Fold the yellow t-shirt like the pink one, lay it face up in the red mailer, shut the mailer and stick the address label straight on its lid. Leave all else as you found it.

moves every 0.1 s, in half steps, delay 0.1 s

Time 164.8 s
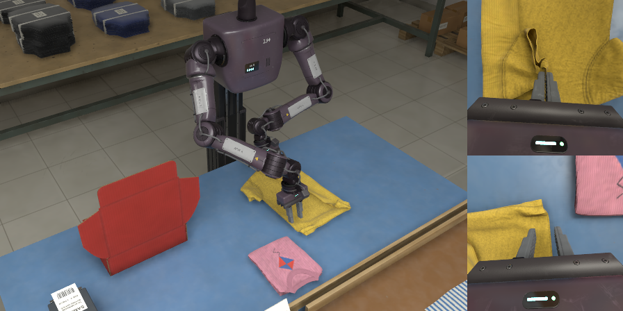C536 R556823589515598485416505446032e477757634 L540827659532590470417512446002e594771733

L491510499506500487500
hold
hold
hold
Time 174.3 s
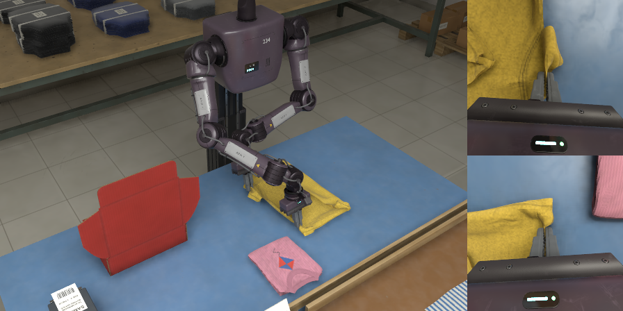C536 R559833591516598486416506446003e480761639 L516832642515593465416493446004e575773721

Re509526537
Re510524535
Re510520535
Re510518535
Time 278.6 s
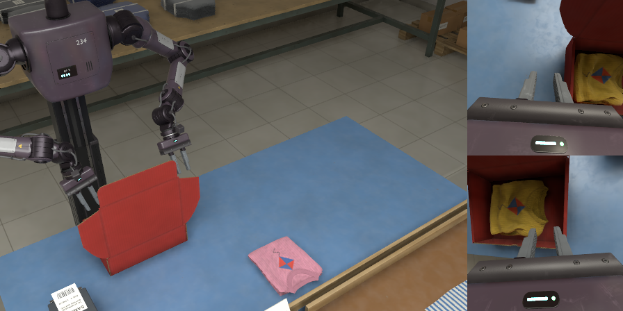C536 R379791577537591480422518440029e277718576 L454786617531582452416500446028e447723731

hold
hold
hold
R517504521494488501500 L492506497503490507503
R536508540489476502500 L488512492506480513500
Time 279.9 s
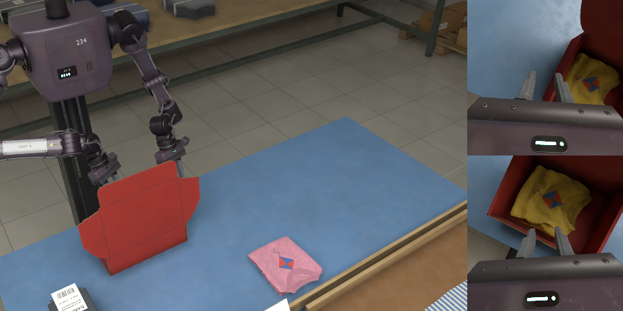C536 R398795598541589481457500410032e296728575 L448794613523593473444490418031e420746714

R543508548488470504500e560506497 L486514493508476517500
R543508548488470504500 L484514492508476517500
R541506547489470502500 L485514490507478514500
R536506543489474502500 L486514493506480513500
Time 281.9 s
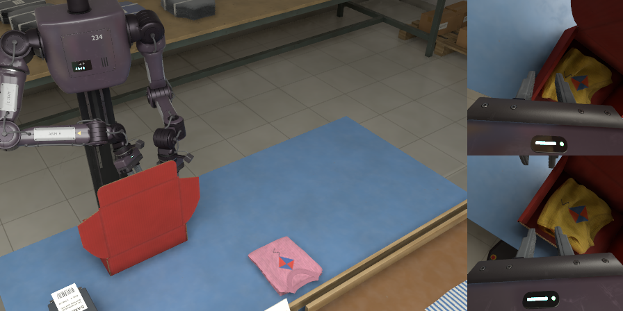C536 R415798613538588472465486407032e313730599 L444799602507598483446489416034e427751698

B496552424
B497552423
B497553422
B496552424
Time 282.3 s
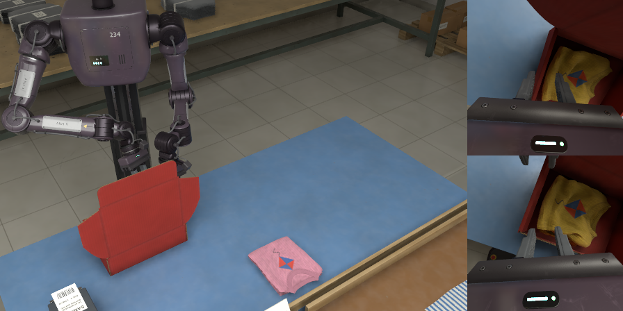C536 R418798612531588464444486418032e316730622 L444799595502598482428489431034e449751692

B496550426
B496547431
B496543437
B497538443
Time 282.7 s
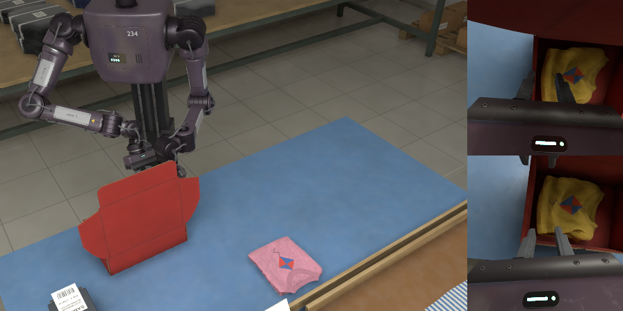C536 R421798611522588458427486433032e323730644 L442799588498598482415489449034e468751682

B497533451
B497528460
B497521469
B498514479
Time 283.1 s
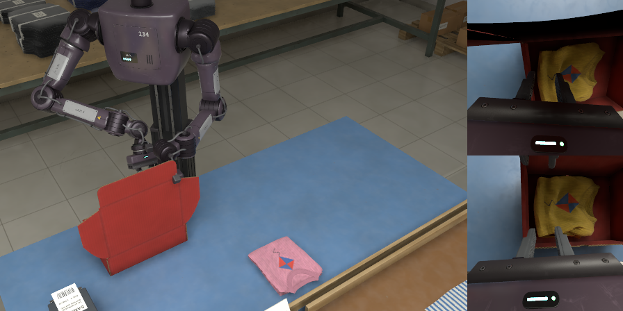C536 R422798609515588455419486444032e330730657 L440799584495598482408489461034e480751672

B499506490
hold
hold
hold
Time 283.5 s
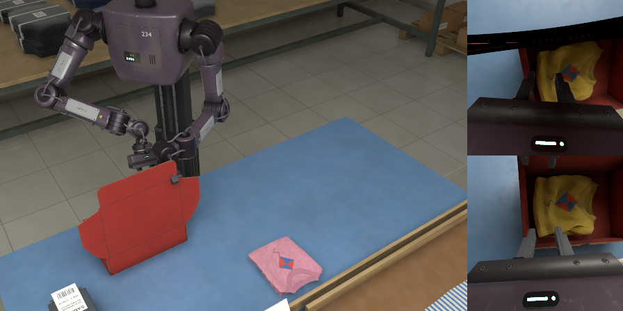C536 R422798609514588455417486446032e332730661 L439799583495598482407489464034e483751669

hold
hold
R504514499501500497500 L504514501501500497500
R505530496505500494500 L502530499505500494500
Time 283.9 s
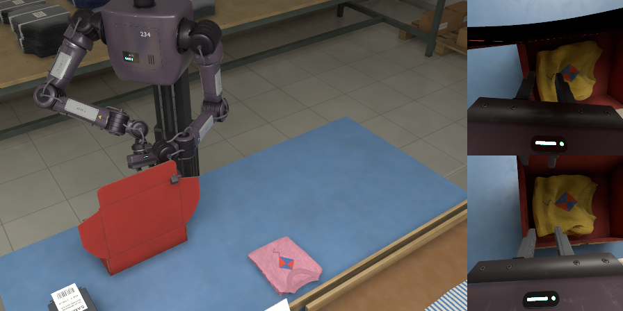C536 R422798609515588455417486446032e333730660 L439799583495598482407489464034e483751670

R505536496504500492500 L501536496504500492500
R505536496504500492500 L501534496504500492497
R505534496504500492500 L502532499505500494500
R506532500505500494500 L501530502503500495500
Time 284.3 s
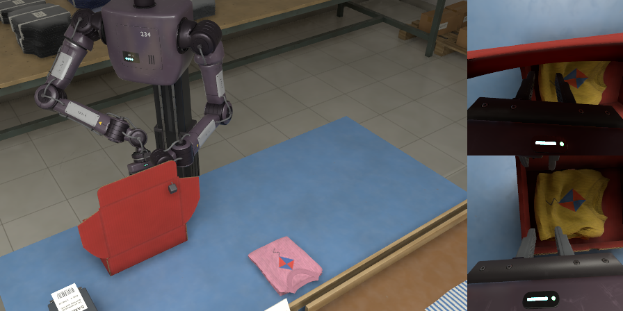C536 R423807608519589458416492446032e333730660 L439807582501599486407496464034e486751664

R505528503505500494500 L501530504504500492500
R503528501504500492500 L503528501505502494500
R500528500e503500495 L500526500
R499526503e506500494 L499526503499500498500
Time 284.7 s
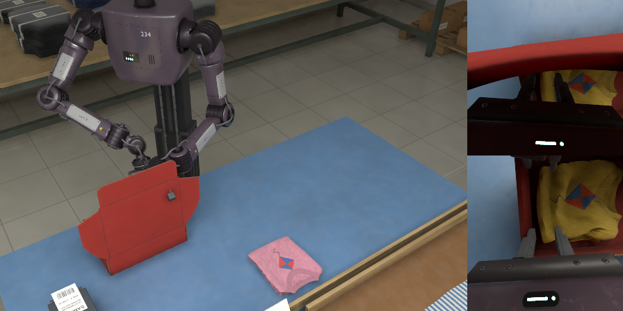C536 R424814608523589461416498446032e335731661 L440814582505599489407500464031e488751660

R501524502 L499524503
R501526502 L501524502
R501524504501500497500 L501524502502500499500
R499522503 L499522503
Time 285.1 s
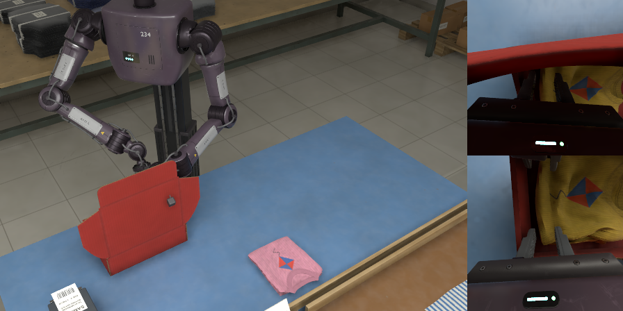C536 R424820608523589461416498446032e336732660 L440820582506599489407501464031e490750657

R499522503 L497520503
R499522503 L501520502
R499520503 L501520502
R501516502 L501518502499500498500
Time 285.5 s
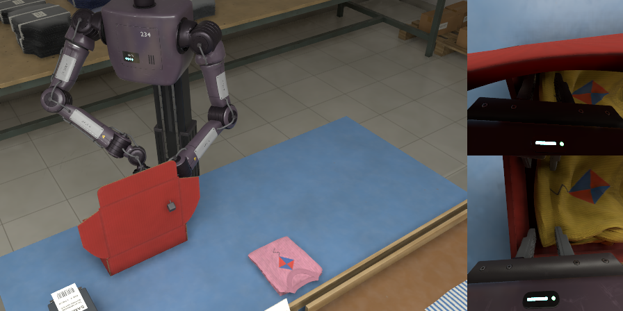C536 R424825608524589462416499446032e338733660 L439825582506599490407502464031e490750655

R501510502 L501510502
hold
hold
hold
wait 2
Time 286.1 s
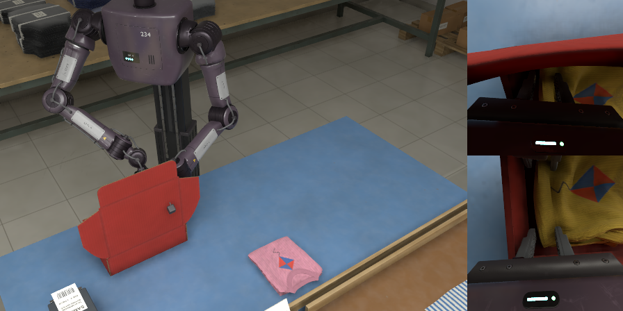C536 R424827608524589462416499446032e339734660 L439827582507599490407503464031e491749654

R496498501 L499498503
hold
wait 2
R498500501500500500494 L498498501500500500495
R498500501500500500489 L496498501500500500490
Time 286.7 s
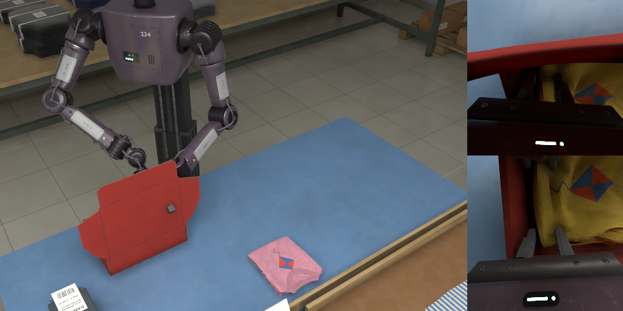C536 R423827608524589462416499446032e339734661 L439827582507599490407503464031e491749654

R497498499 L496500501
R496498499500500500489 L498500501500500500488
L497498499
R496500501499500498494 L496498499500500500494
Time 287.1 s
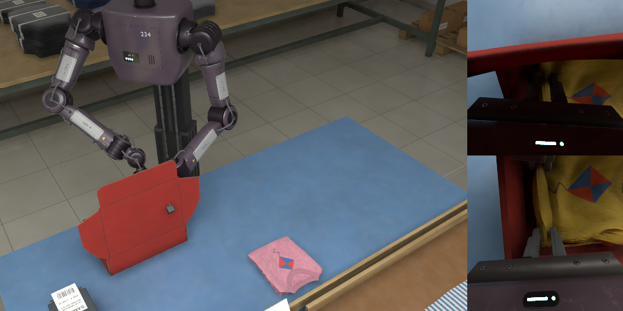C536 R423827607524589462416499446017e338734660 L439827582507599490407503464016e490749653

R496500499
R496500499500500500497 L498498501500500500497
L497498499
R496498501 L496498499
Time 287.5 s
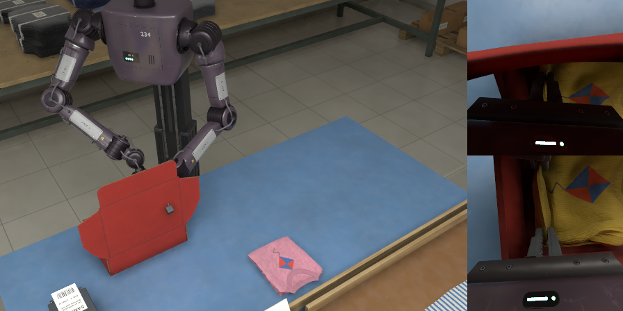C536 R422827607525589462416500446008e338733661 L438827581507599490407503464006e489749653

R496498499 L496498499
R496500499
L498500501
hold
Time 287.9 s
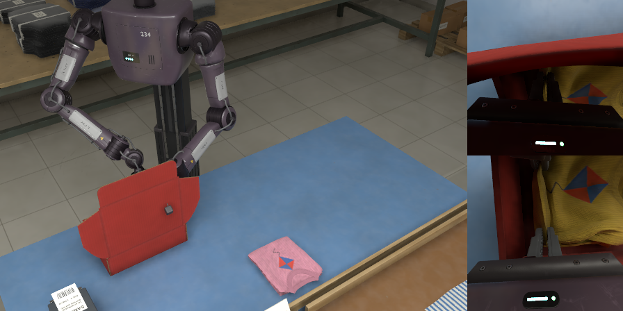C536 R421827606525589462416500446008e337733661 L437827581507599490407503464006e489749652

hold
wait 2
R496486499497500505500 L497484499497500505500
R491472497494500508500e493488490 L493472498494500508500
R490468495494500508500 L491468497492500509500
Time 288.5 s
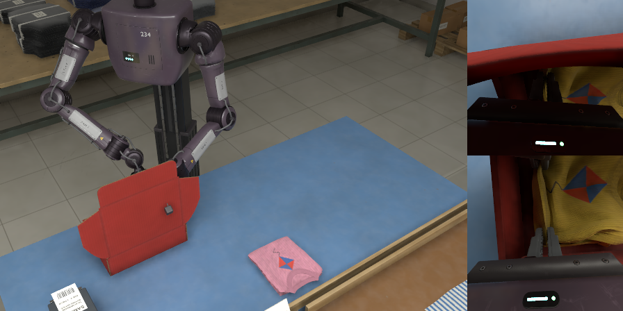C536 R421826606523589461416498446008e337733661 L437826580505599489407501464006e489750653

R490468495495500510500 L492468494492500509500
R489468493493500511500 L490468495495500510500
R489468493493500511500 L488470495495500510500
R487468493495500510500 L487468493492500509500
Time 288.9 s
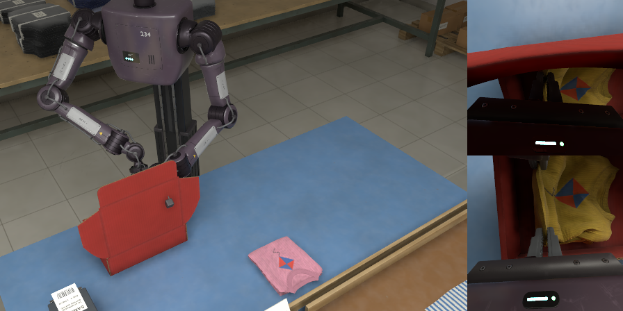C536 R419819604517589457416490446008e335730659 L435819579498599484407492464006e490750657

R485468492494500508500 L487468493494500508500e501500502
R485470492494500508500 L487470493494500508500
R485470492494500508500 L485468492494500508500
R485468492494500508500 L485468492496500508500
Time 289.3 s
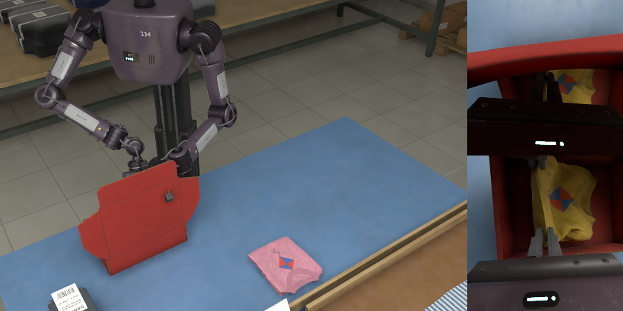C536 R415812602511588453417482447008e333729658 L432813577491598480408484465006e490750658

R482468491496500508500 L484468490496500508500
R480470489496500508500e492490494 L481468491494500508500
R480470489494500508500 L480468489494500508500
R482468489494500508500 L480470489494500508500
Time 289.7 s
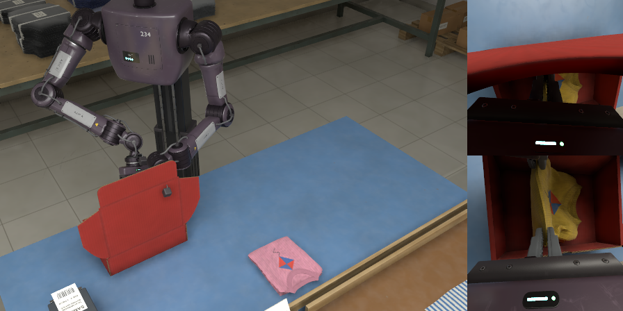C536 R412805600506586450419475447007e331727658 L428806575486596476409478465006e487750660

R482468489494500508500 L480468489494500508500
R480470489494500508500 L480468489494500508500
R480470489496500508500 L479468488496500508500
R478470490496500508500 L479470488496500508500
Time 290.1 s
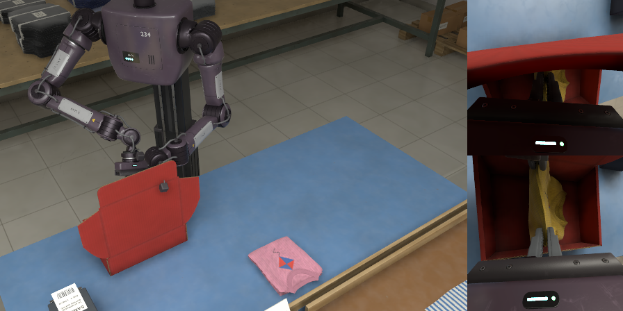C536 R408799597501584446421468448007e329725658 L424799572480594472411471466006e484751660

R480470489494500508500 L479472488494500506500
R479470488494500508500 L480470489495500506500
R479470488495500506500 L480470489495500506500
R480472489497500505500 L480470489495500506500
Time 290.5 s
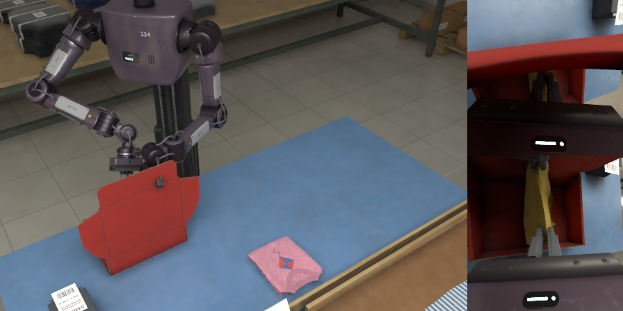C536 R403792594496582443423461450007e327724658 L419793569475592469412465467006e481751659

R480472489497500505500 L480472489497500505500
R480472489497500505500e494494500 L479472488497500505500
R479474488495502506500e493494498 L479472488495500506500
R479474486495502506500e494498502 L477472488495500506500
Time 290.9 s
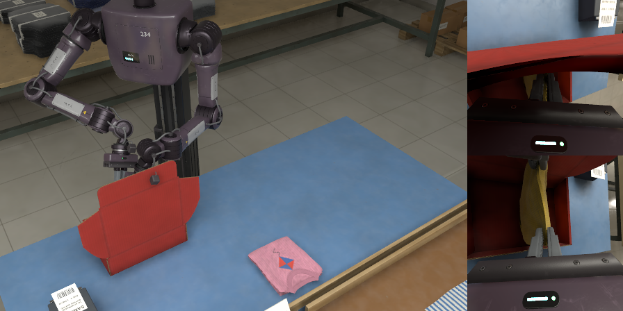C536 R398786591493581442424458450007e325724660 L415787566471590467414461468005e476751657

R477472488497500505500e495498504 L477474488497500505495
R477472488497500505500e495498504 L479474488497500505500
R477474488495500506500 L479472488495500506500
R477474488495500506500 L477472488495500506500
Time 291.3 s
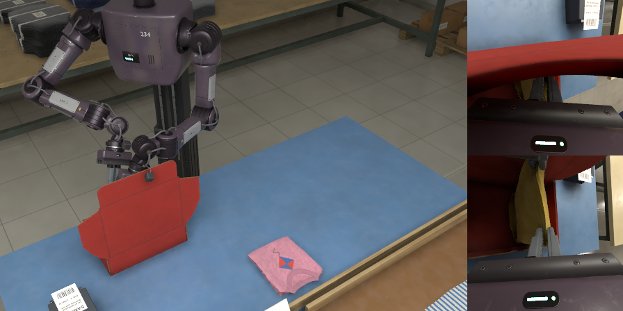C536 R393780588490579439426453452007e324723661 L410781563468588465415457469005e473751655

R479474488497500505500 L477474488497500505500
R487484493 L487486493499500503500
hold
hold
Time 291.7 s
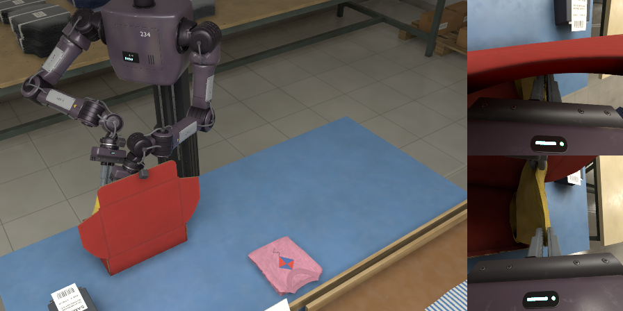C536 R389776585487577438427450453007e323723662 L405776560465586463417454470004e470750653

hold
hold
L501498502
hold
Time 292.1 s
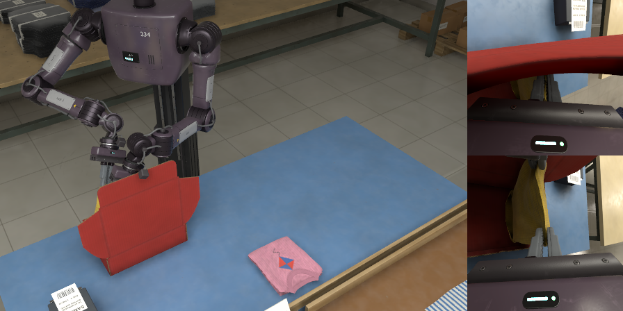C536 R389776585487577438427450453007e323723662 L405776560465586463417453470004e470750653

hold
hold
hold
R503498503 L503498503
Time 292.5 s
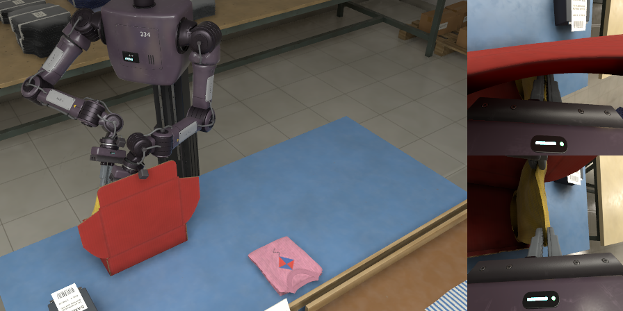C536 R389776585487577438427450453007e323723662 L405776560465586463417453470004e470750652

hold
R503498503 L503498501
hold
hold
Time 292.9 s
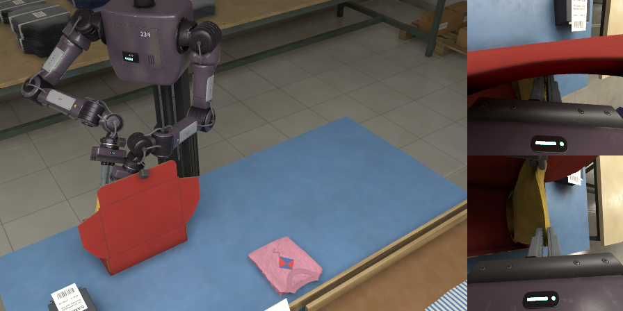C536 R389776585487577438427450453007e323723662 L406776560465586463417453470004e470750653

hold
hold
hold
hold
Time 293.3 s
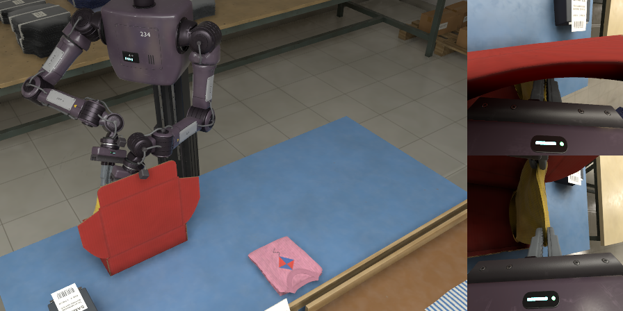C536 R389776585487577438427450453007e323723662 L406776560465586463417453470004e470750653

hold
hold
hold
hold
